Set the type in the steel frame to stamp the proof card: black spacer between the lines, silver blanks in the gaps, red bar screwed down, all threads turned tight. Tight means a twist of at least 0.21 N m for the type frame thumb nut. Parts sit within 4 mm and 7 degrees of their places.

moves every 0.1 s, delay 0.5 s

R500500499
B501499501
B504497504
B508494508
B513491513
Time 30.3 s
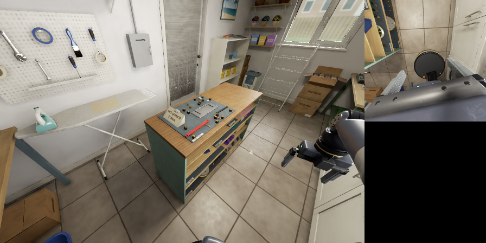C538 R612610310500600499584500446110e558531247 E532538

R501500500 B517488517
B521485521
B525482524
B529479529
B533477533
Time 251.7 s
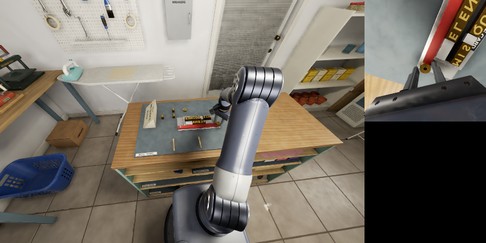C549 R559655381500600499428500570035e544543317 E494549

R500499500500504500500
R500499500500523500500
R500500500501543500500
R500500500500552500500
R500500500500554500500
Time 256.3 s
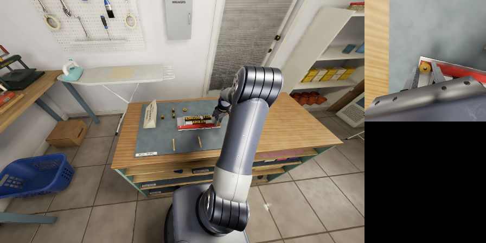C549 R558656381500600500425500434035e544543317 E494549

R500499500500446500500
R500499499500447500500
R500499499500447500500
R500500499500446500500
R500500499500446500500
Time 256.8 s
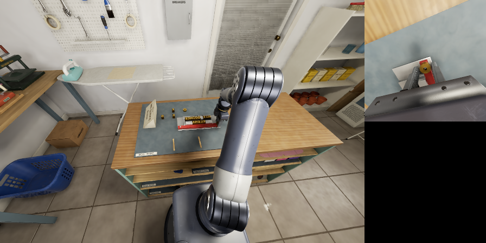C549 R559656381500600500515500401035e544543317 E494549

R500500499500446500500
R501499499500446500500
R501499500500447500500
R500499500500447500500
R500500499500447500500
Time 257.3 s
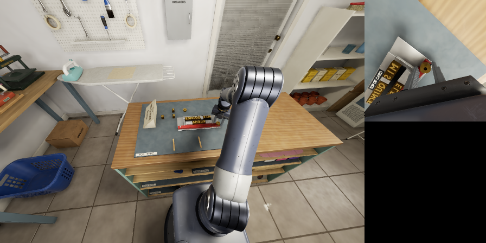C549 R559656381500600500591500459035e544543317 E494549

R500500499500446500500
R500499499500445500500
R500499499500447500500
R500499499500447500500
R500500499500446500500
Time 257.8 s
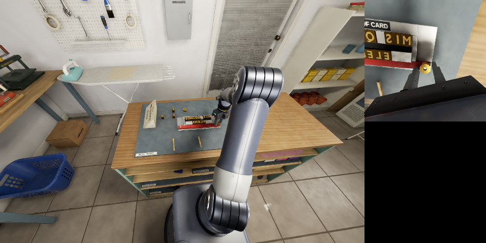C549 R559656381500600499583501555035e544543317 E494549

R500500499501447500500
R500500499501447500500
R501499500500450500500
R500499500500469500500
R500499499500489500500
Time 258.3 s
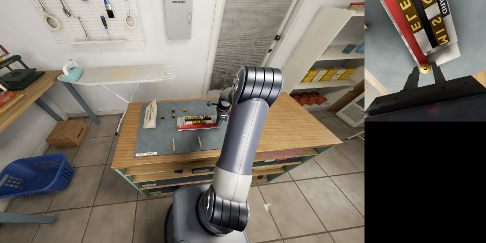C549 R559656381500600499496501600035e544543317 E494549

hold
R500499499500500500477
hold
hold
hold
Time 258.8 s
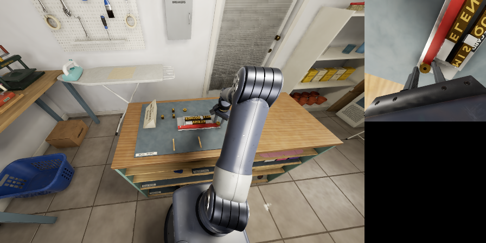C549 R559656381500600499428500569035e544543317 E494549

R500500500500504500500
R500500500500523500500
R500500500500543500500
R500500500500552500500
R500500500500552500500
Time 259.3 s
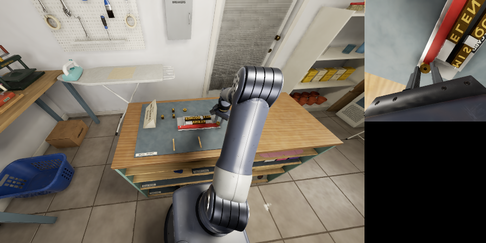C549 R559656381500600499427500568027e544543317 E494549

R501500500500553500500
R501500500500554500500
R500500500500554500500
R500500499500554500500
R500500499500553500500
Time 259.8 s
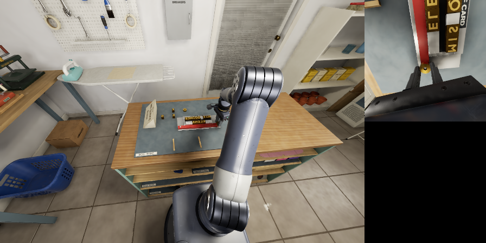C549 R559656381500600499482501598027e544543317 E494549

R500500499500553500500
R500500499500554500500
R500500499500554500500
R500500499500554500500
R500500499500554500500
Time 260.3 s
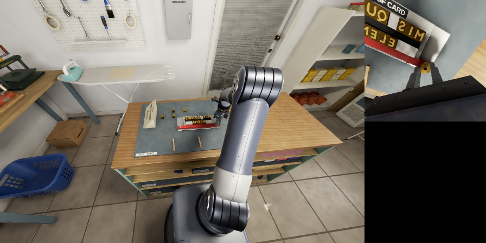C549 R559656381500600500573501569027e544543317 E494549

R500500499500553500500
R500500499500554500500
R500500499500553500500
R500500499500554500500
R500500499500553500500
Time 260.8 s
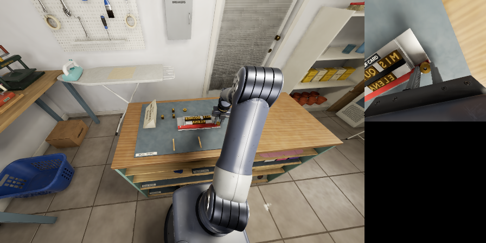C549 R559656381500600500597500475027e544543317 E494549

R500500500500553500500
R500500500500554500500
R500500500500554500500
R500500500500554501500
R500500500500554501500
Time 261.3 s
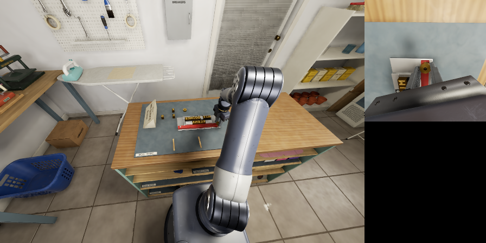C549 R559656381500600500530500405027e544543317 E494549

R500500500500553500500
R500500500500549500500
R500500500500531500500
R500500500500511500500
hold
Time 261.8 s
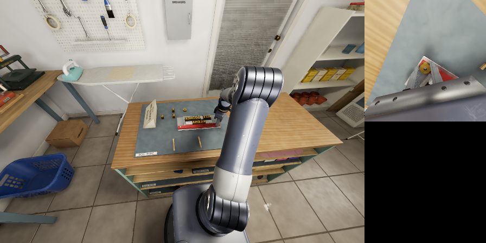C549 R559656381500600500435499424027e544543317 E494549

hold
R500500500500500500510
R500500500500500500508
hold
hold
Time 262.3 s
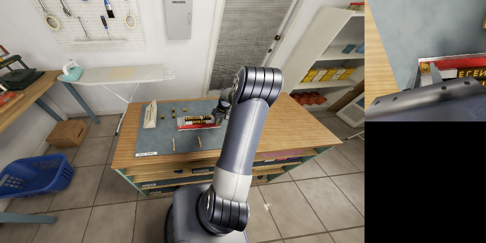C549 R559656381500600499404500472027e544543317 E494549

R500499499500496500500
R500499499500477500500
R500499499500457500500
R500500499500449500500
R500500499500447500500
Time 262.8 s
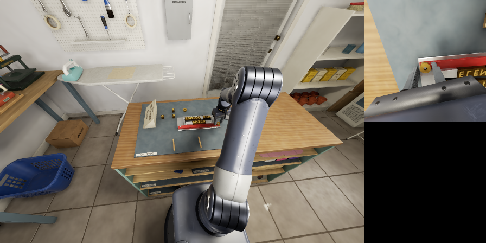C549 R559656381500600499404500472035e544544317 E494549

R501500499500446501500
R501499499500447501500
R500499499500447500500
R500499499501446500500
R500500500500446500500
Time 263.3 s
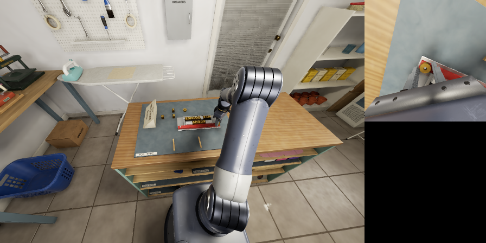C549 R559656381500600499439499421035e544544317 E494549

R500500500500447500500
R500499499500446500500
R500499499500446500500
R500499499500447500500
R500500499500447500500
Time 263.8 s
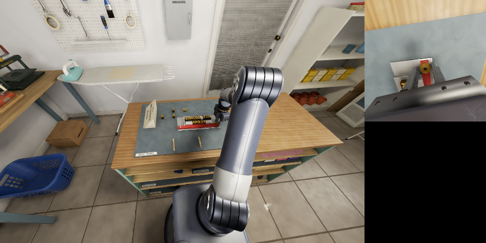C549 R559656381500600500535500406035e544543317 E494549

R500500499500446500500
R500500500500445500500
R500499500500446500500
R501499499500447500500
R501499499500446500500
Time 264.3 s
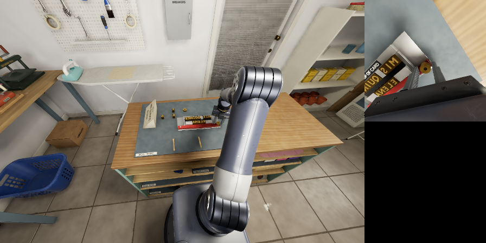C549 R559656381500600499598500478035e544544317 E494549

R500500499500447500500
R500500499500447500500
R500499499500447500500
R500499499500446501500
R500499499500447501500
